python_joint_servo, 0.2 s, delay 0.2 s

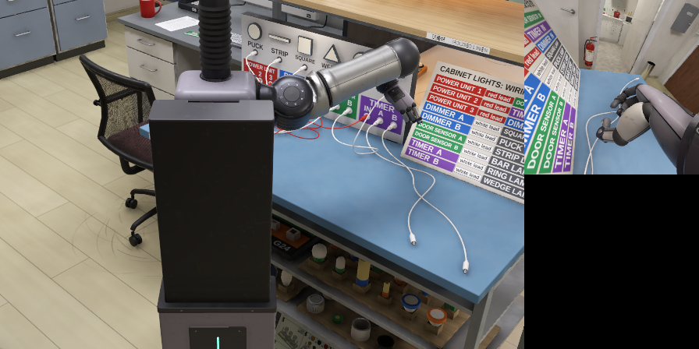R joints 133 66 22 87 79 102 9, 377 -532 1016, 12 -52 -84, -98 -22 -1, 13, tips 14 22 90, 14 57 92, 5 37 62, -8 34 55. Torso joints 837. Base. Camera -1185 -74 1796, 85 -2 -52, -2 -100 1
arm.servo_j([2.323, 1.159, 0.392, 1.520, 1.378, 1.786, 0.153])
arm.gripper.move(0.013)
arm.move_thumb(0.014, 0.022, 0.090)
arm.move_index(0.014, 0.057, 0.092)
arm.move_middle(0.005, 0.037, 0.062)
arm.move_ring(-0.008, 0.034, 0.055)
torso.move(0.837)
base.move(0.000, 0.000, 0.000)

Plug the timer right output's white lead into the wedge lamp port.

arm.servo_j([2.719, 1.296, -0.088, 1.445, 1.606, 1.857, 0.386])
arm.gripper.move(0.012)
arm.move_middle(0.005, 0.037, 0.063)
